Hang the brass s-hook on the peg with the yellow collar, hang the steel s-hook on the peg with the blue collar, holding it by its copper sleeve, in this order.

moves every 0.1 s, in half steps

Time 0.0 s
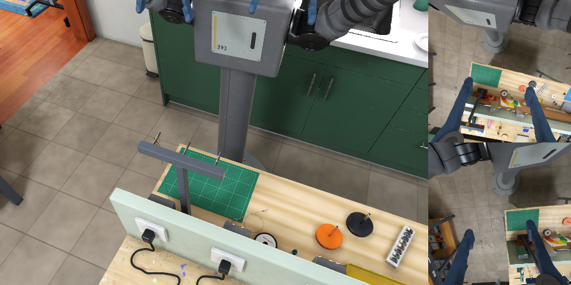C553 R470621443500600500595500470124e406591484 L542605418500600500595500470124e616577429

R500500500500500500460 L500500500500500500460
R500500498500504500460 L498502498500498502460
R501502492502508500460 L492506495502494504460
R503502484504516498500 L487510493503486508500
R504504476508524499460 L481514488505480512500
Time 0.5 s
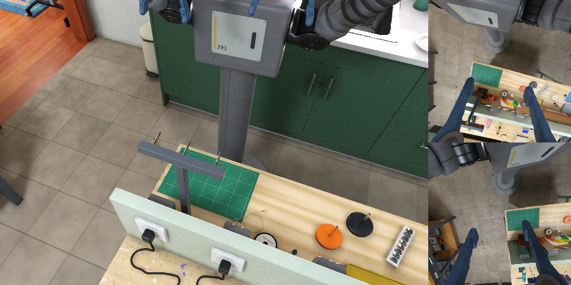C553 R470621442500600501594500466092e407591484 L541606417498600501596502473108e616578427

R507504468510532497460 L475518484507474517460
R507504463510538497460 L470522481508468521460
R508504457510542497460 L464526477508464523460
R508506455512546497460 L462528477508462525460
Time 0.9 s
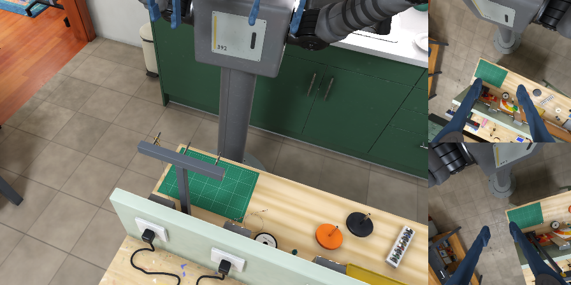C553 R471621436503600507585501448042e409591479 L536609414487599503599513490079e617584420

R508506453512548497476 L462528477510462525460
R510506453512548497500 L462528475510462525463
R510506453512548497500 L460526474510462525500
R510506453512548497500 L460526474510460525500
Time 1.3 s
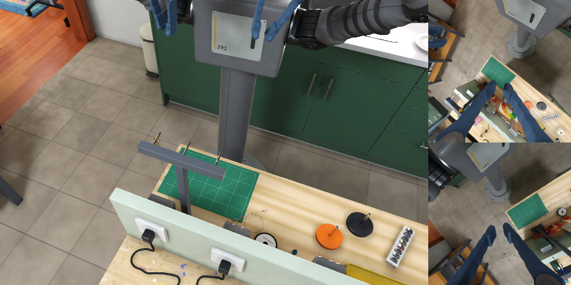C553 R473622429507599513568505427018e412591472 L530614410473596503596526513018e620591414

R510504453512548497500 L460526474510460527500
R508504453512548497500 L462528475510460527500
R508504453512548497500 L462528475508460527500
R508506453512548497500 L462528475508460525500
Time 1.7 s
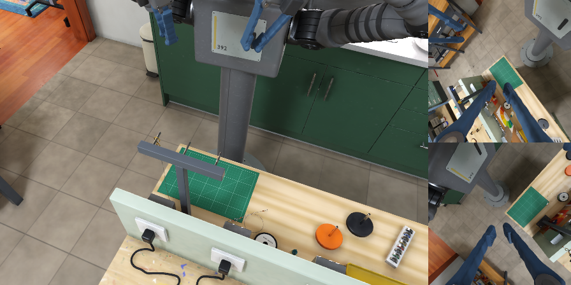C553 R474623421513598518545510411018e415593466 L523619406459591500585538536018e624598410

R510506453512548497500 L462526473508462525500
R510506453512548497500 L462526473510462525500
R510506453512548497500 L462526473510462527500e521530492
R510506453512548497500 L462526473510460527500
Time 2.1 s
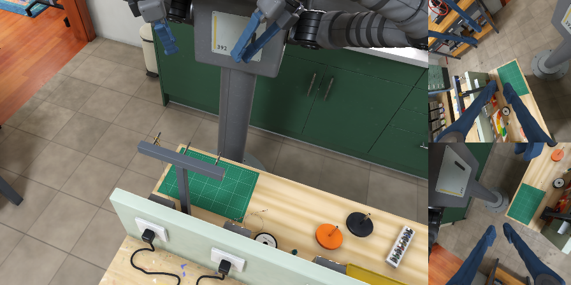C553 R476624413520596521519517403018e417595460 L516623401447585494569547556018e626604407

R510504451512548495500 L462526473508460525500
R510504451512548495500 L462528473508460525500
R508506451512548497500 L462528473508460525500
R508506453512548497500 L464528473510460527500
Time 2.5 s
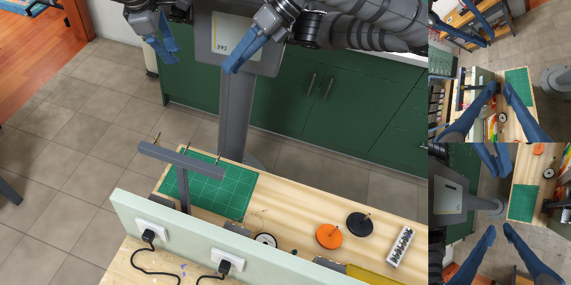C553 R478625404528594521492524403018e419599455 L510628396438577484547552572018e629608406

R510506453512548497500 L464526473510462527500
R510504451512548497500 L464526473510462525500
R510504451512548497500 L464526473508462525500
R510504451512548497500 L464526473508460525500
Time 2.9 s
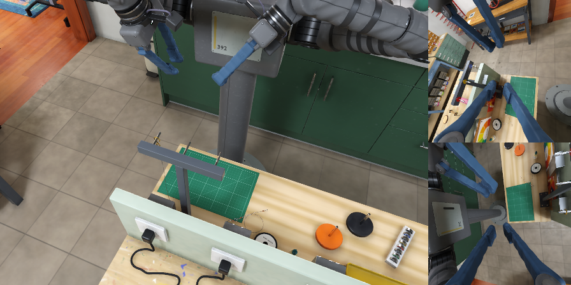C553 R479625396535592519466532411018e422602451 L504632392432569473522553582018e628611404

R510506451512548497500 L464526473508460525500
R509506449512548495500 L464528473510460525500
R508504451512548495500 L464528473510460525500
R508506451512548497500 L464526471508460527500
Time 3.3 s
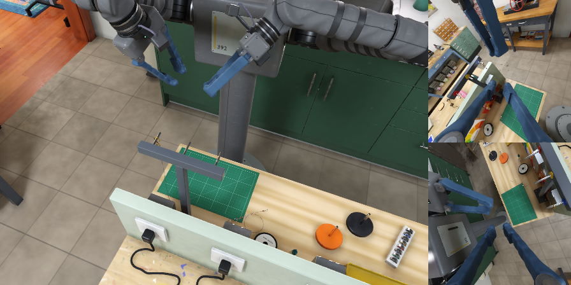C553 R481626388542589516444539427018e424605447 L498637387431561461494550587018e625612401

R510506451512548497500 L464526473508460527500
R509506449512548497500 L464526471508460527500
R509504449512548497500 L464526473508462525500e447494481
R508504451512548497500 L466526473508460525500
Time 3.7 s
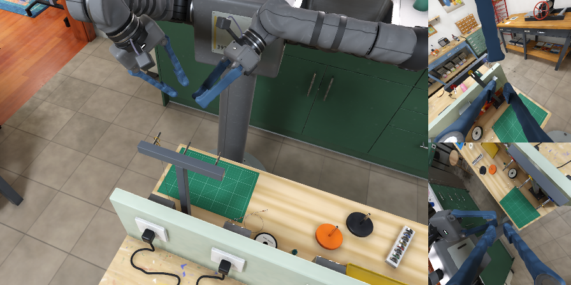C553 R483627380547588510427545448018e426607443 L492641382433553448468543585018e617612398

R508506451512548497500 L466526473508460525500
R509506449512548497500 L466528473510460525500
R509504449512550497500 L466528471510460525500
R511506449512550497500 L468526473508460525500
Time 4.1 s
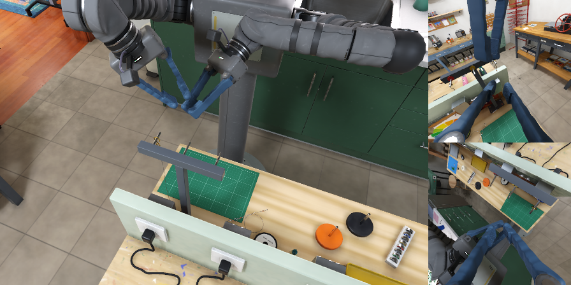C553 R484628371550586503417549474018e429609440 L487646377439547436444532576018e606611394

R508504451512550495500 L466526473508460525500
R508506451512548495500 L466528473508460525500e412488494
R509504449512548497500 L466528473508460525500e411478504
R509506449512548497500 L468528473508460525500e409474510
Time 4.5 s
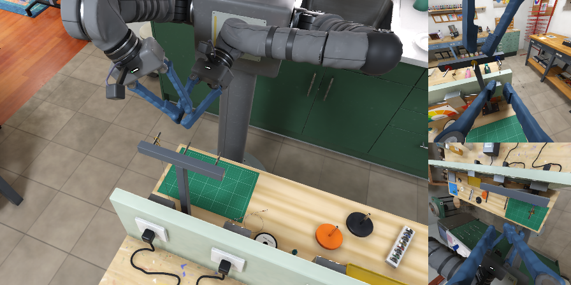C553 R486629363552585495415552502018e432611438 L481651373449542425424519562018e592610393

R508506451512548497500 L468526473508462525500e410474514
R508508453510546497500 L470526473508462525500e412474518
R512510453508538497500 L472522471506466521500e420474521
R516512451506528499500 L475518470505472516500e432476522
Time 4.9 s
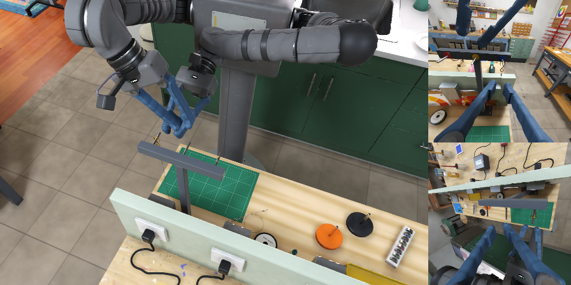C553 R487630355551585488419552528018e436612435 L476655368461539417411505545018e577606395

R518516453504518498500 L479514468503482510500e452482518
R520516460 L481508468501490506500e471488511
R514512473 L486502475e487494507
hold
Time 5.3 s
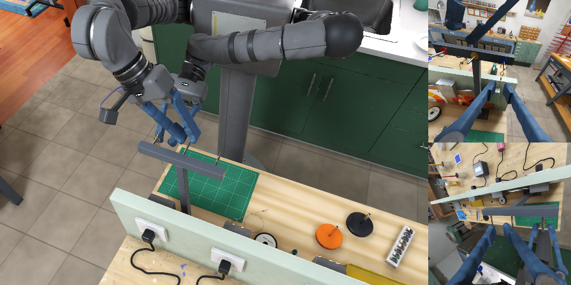C553 R490633348551585486422552535018e444613432 L472657363466539414407500537018e571603398

L499502494
hold
hold
L495500490500500500497e498494504
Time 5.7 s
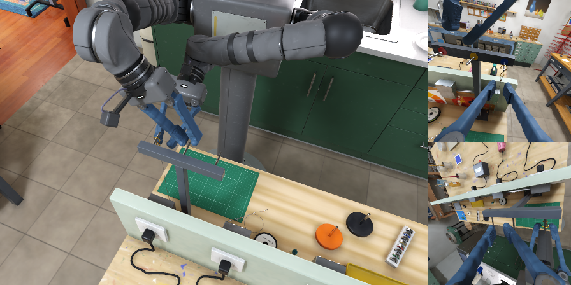C553 R491633347551585486422552535018e444613431 L472657362466539414407500537018e570603398

L490500479e493488509
L487500471e491486511
L487502471e491490509
Le495494506
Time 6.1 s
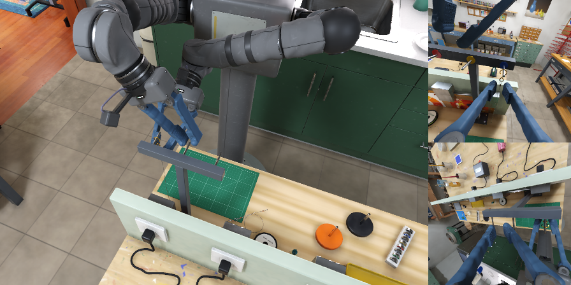C553 R491633347551585485422552535018e444613431 L470657357466539414407500537015e569601399

L495502490
hold
L500500498500500500485
hold
hold
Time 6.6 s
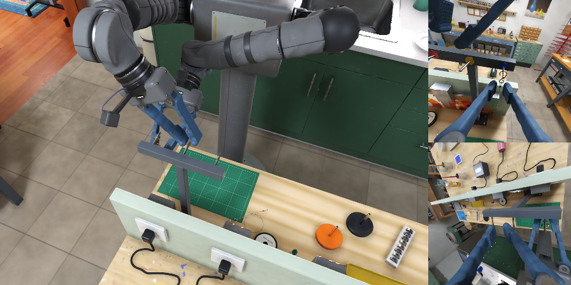C553 R491633347551585485422552535018e444613431 L470657357466539414407500537015e569601399

hold
hold
hold
hold
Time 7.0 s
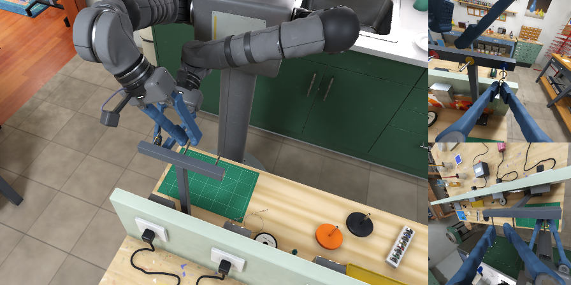C553 R491633347551585485422552535018e444613431 L470657357466539414407500537002e569601399

hold
hold
hold
hold
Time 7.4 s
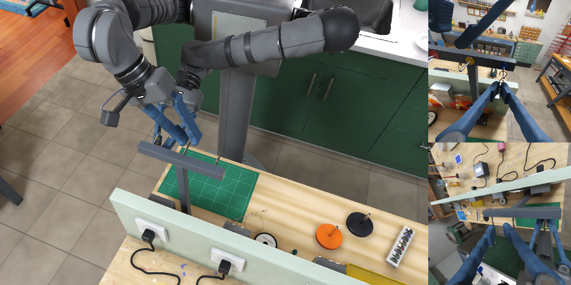C553 R491633347551585485422552535018e444613431 L470657357466539414407500537002e569601399

hold
R500506500 L501494506e501488508
R500510500 L505490514e501476516
R500514502 L509488529e502464526
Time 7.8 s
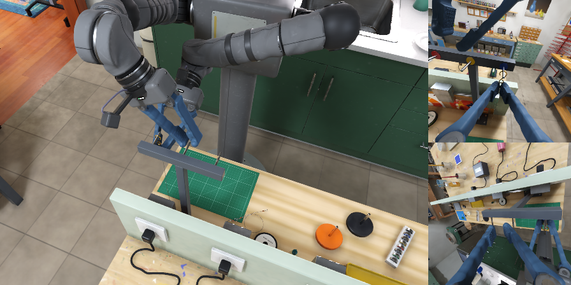C553 R491634347551585485422552535018e444613431 L470656358466539414407500537002e569600400

R500514504 L517490538e504464526
R502514504 L529494537e514470519
R502512504 L540494526e529478511
R502512502 L556496503e552488501
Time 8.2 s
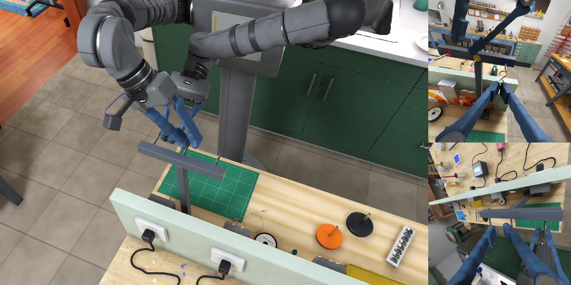C553 R491636348551585485422552535018e441615432 L475655363466538414407500537002e571594404

R500512502 L570498484e571496492
R500510502 L575500471e581502489
L571500466e579506491
L551502466e559508491
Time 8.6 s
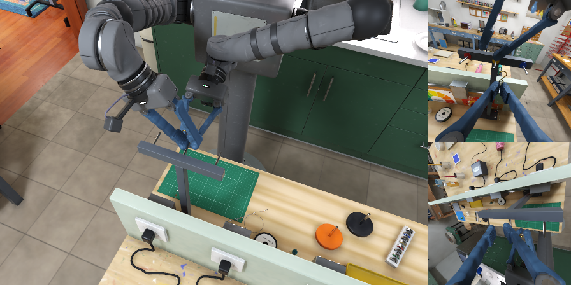C553 R491638348551585485422552535018e439616432 L487655359466539414407500537002e583594402

L529504468e537510493
L510504479
L503502488
hold
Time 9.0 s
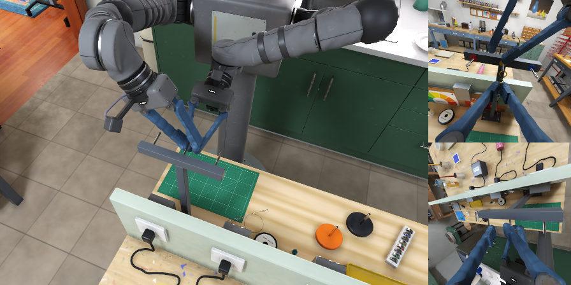C553 R491638348551585485422552535018e439616432 L489655356466539414407500537002e587596401

hold
hold
hold
hold
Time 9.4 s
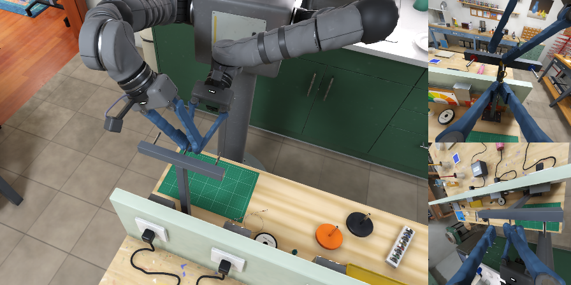C553 R491638348551585485422552535018e439616432 L489655356466539414407500537002e587596401

hold
hold
hold
hold
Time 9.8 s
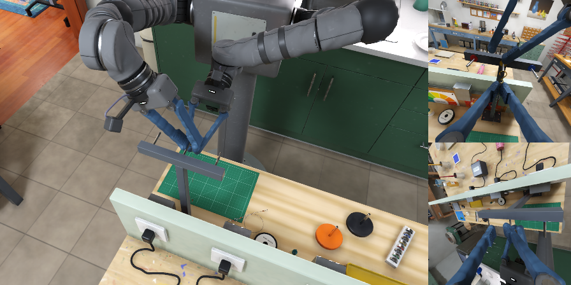C553 R491638348551585485422552535018e439616432 L489655356466539414407500537002e587596401

hold
hold
hold
hold
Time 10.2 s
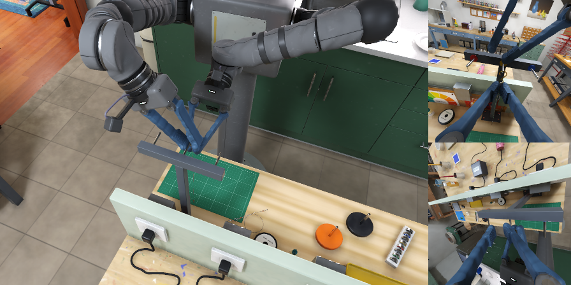C553 R491638348551585485422552535018e439616432 L489655356466539414407500537002e587596401

hold
hold
hold
L497500492
L493502483
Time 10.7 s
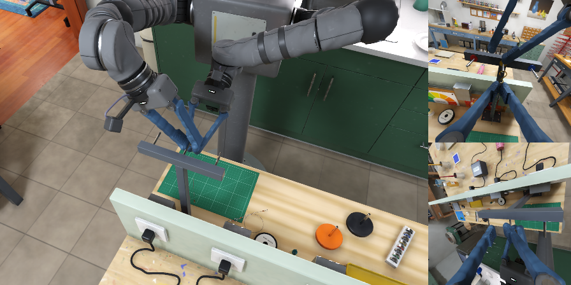C553 R491638348551585485422552535018e439616432 L489655355466539414407500537002e587596401

L490504477
L490506475
L490504475
L492504479
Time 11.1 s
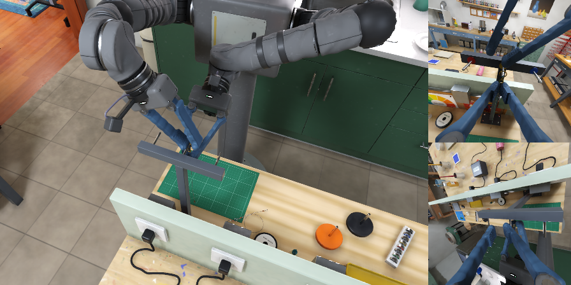C553 R491638348551585485422552535018e439616432 L488656351466539414407500537002e586598400

L493504485
L497506494
L498506498
L500506500
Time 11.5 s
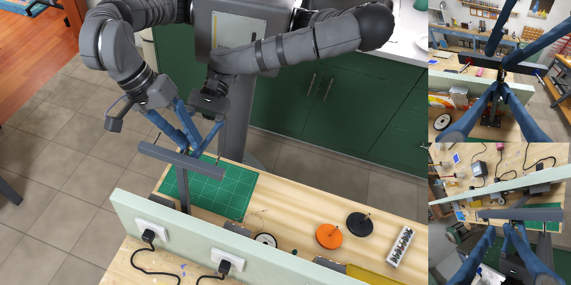C553 R491638348551585485422552535018e439616432 L487657350466539414407500537002e586599399

L500504500
hold
hold
hold
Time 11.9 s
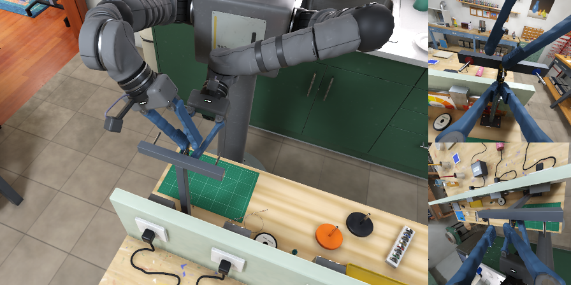C553 R491638348551585485422552535018e439616432 L487657350466539414407500537002e586599399

hold
hold
hold
hold
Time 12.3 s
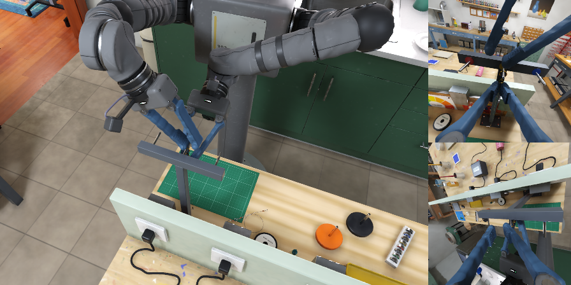C553 R491638348551585485422552535018e439616432 L487657350466539414407500537002e586599399

hold
hold
hold
R500506500
R500510500
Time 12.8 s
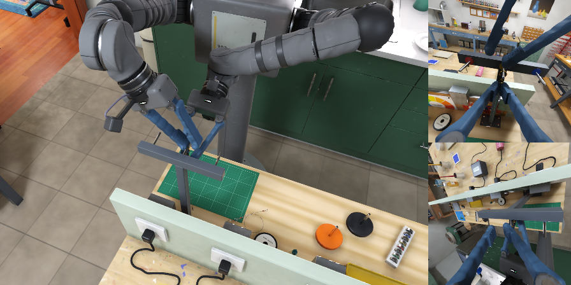C553 R491638348551585485422552535018e439616432 L487657350466539414407500537002e586599399

R500514500
R500514500
R500512502
R500510502
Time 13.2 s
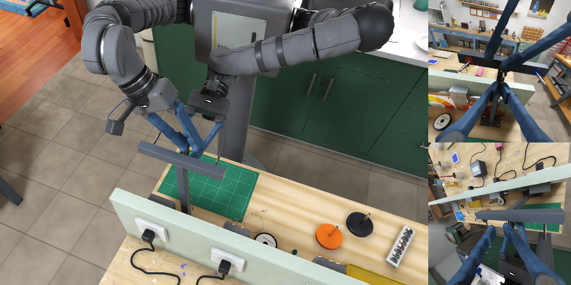C553 R491640348551585485422552535018e437618432 L487657350466539414407500537002e586599399

hold
R500506500
Re498510496
R502506500
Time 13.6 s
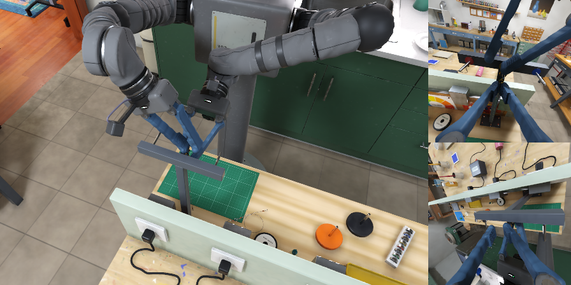C553 R491641349551585485422552535018e436619432 L487657350466539414407500537002e586599399

hold
hold
hold
L500500500500500500518
hold
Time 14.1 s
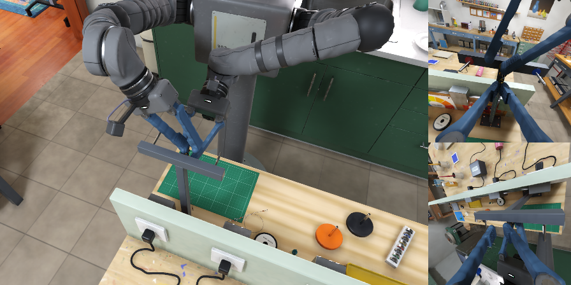C553 R491641349551585485422552535018e436619431 L487657350466539414407500537002e586599399

hold
hold
hold
hold
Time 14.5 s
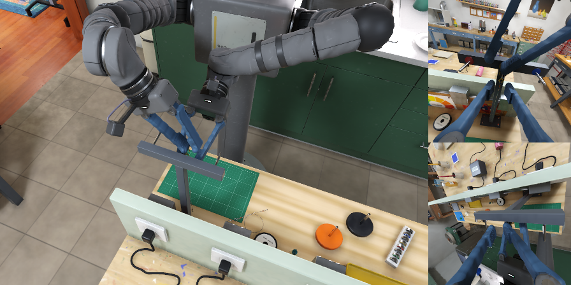C553 R491641349551585485422552535018e436619431 L487657350466539414407500537024e586599399

hold
L502500502
L502500504
L505500510
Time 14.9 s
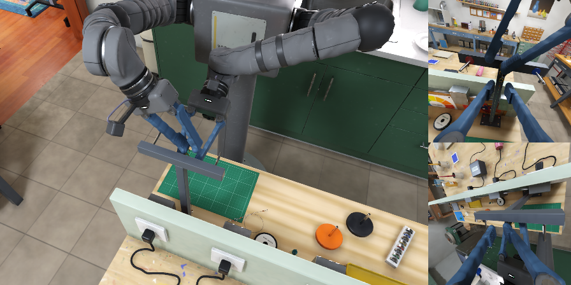C553 R491641349551585485422552535018e436619431 L487657350466539414407500537024e586599399

L507500515
L508500521
L510500523
L510500525
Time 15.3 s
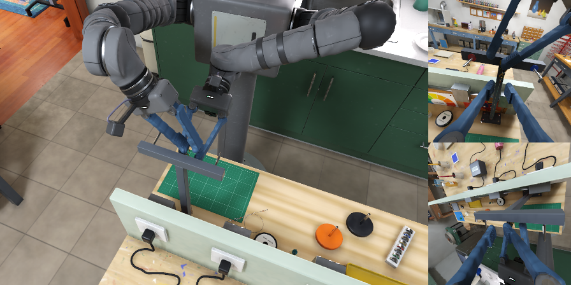C553 R491641349551585485422552535018e436619431 L489657354466539414407500537024e586598400

L510500525
L508500519
L507500515e501490508
Le501492506
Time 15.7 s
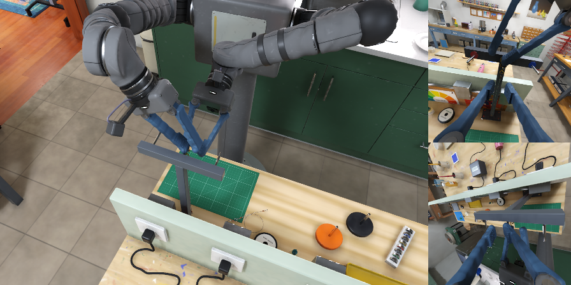C553 R491641349551585485422552535018e436619431 L490657357466539414407500537024e587597401

hold
L500502500
hold
hold
R502504500498500502500
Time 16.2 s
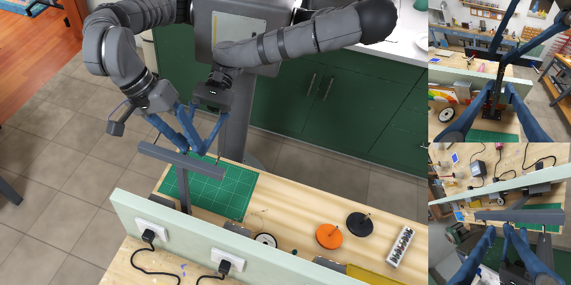C553 R491641349551585485422552535018e436619431 L490657357466539414407500537024e587596401

R502504500496500504500
R502504500492500503500
R502504500492500503500
R500504500492500503500 L500500500
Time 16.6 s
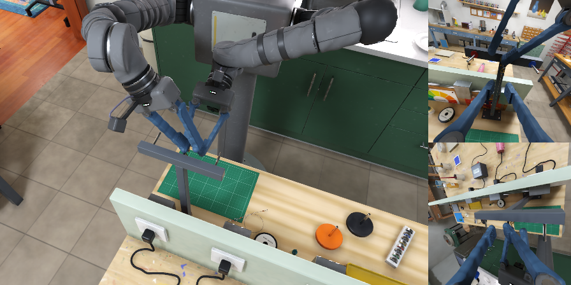C553 R491641349549585482421552533018e434620432 L490657357466539414407500537024e587596401

R500504500492500503500
R500504500492500503500
R500504500492500503500
R500504500494500503500
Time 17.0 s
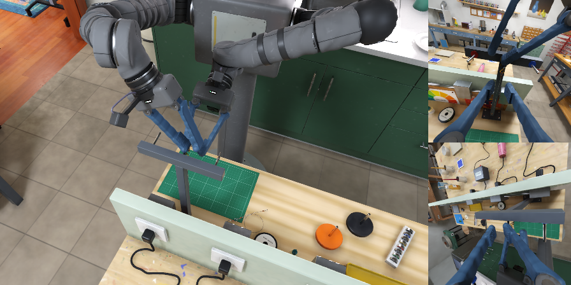C553 R491641349547585477420552530018e431620433 L490657357466539414407500537024e587596401

R500504500494500503500
R500504500492500503500
hold
R500504500494500501500
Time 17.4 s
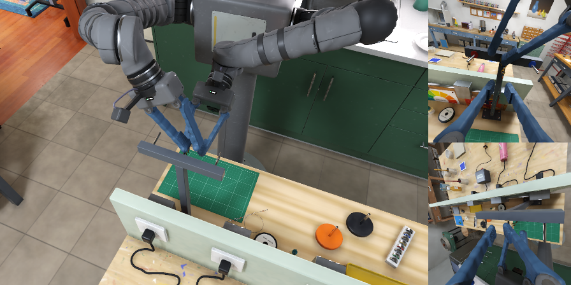C553 R491641349546585474419552528018e429621434 L490657357466539414407500537024e587596401

hold
R500504500
hold
hold
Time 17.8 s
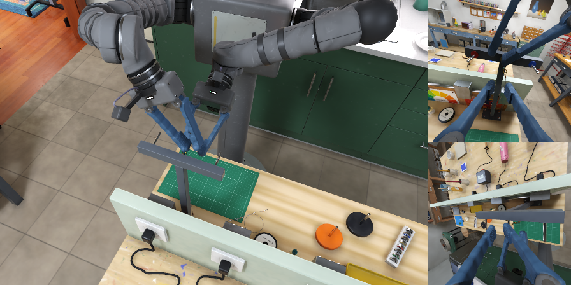C553 R491641349546585473419552527018e428621435 L490657357466539414407500537024e587596401

hold
hold
R500506498512500495500
R500506498523500492500
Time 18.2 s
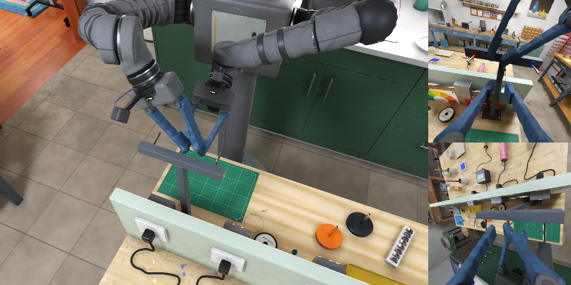C553 R491641349547585475420552529017e429621434 L490657357466539414407500537024e587596401

R500506498525500490500
R500504498521500492500
R500504498
hold
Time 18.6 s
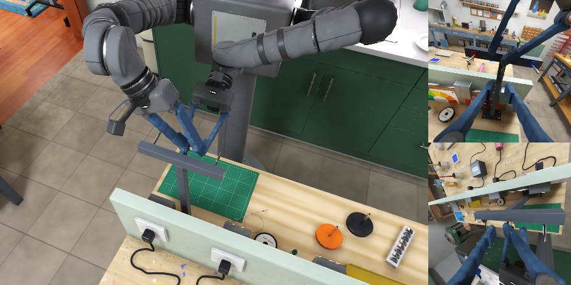C553 R491641349550585485422552535018e436619432 L490657357466539414407500537024e587596401

hold
hold
hold
hold
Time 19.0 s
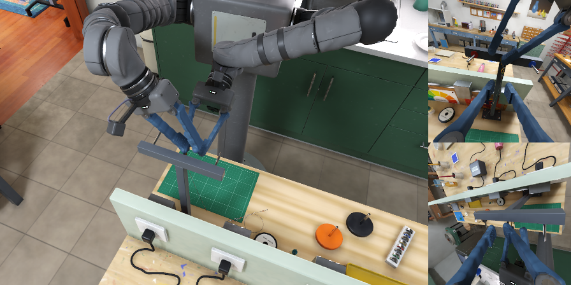C553 R491641349550585485422552535018e436619432 L490657357466539414407500537024e587596401

hold
hold
hold
hold
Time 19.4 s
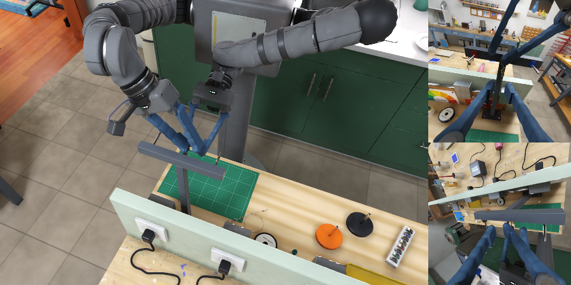C553 R491641349550585485422552535018e436619432 L490657357466539414407500537024e587596401

hold
hold
hold
hold
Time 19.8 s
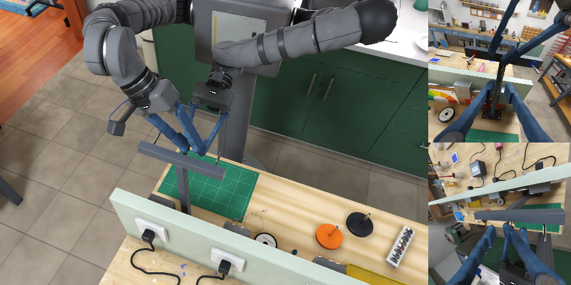C553 R491641349550585485422552535018e436619432 L490657357466539414407500537024e587596401

hold
hold
hold
hold
